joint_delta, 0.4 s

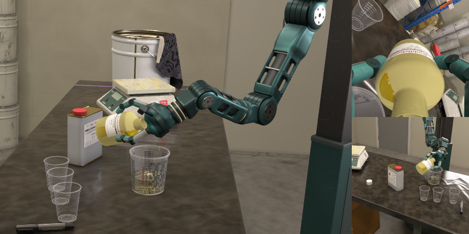R joints -88 27 87 -23 -64 107, 264 569 174, 88 32 -35, 46 -75 47, 76, tips 0 -46 152, 39 23 152, -41 24 152. Torso joints 767. Camera -942 1549 648, 69 -67 -27, -69 -72 5

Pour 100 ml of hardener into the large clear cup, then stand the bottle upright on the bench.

R517522520572431489485t500536488i459476480m543475480
